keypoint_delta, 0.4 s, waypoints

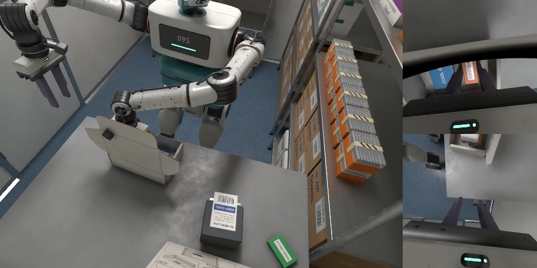R -420 549 581, 0 100 0, -34 0 -94, 43. L -199 762 527, 0 100 0, -94 0 35, 39. Base. Camera 786, 6 77 64, 100 -7 0

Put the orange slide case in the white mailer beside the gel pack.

R500500500 L500507499487500506515499496 B500500500
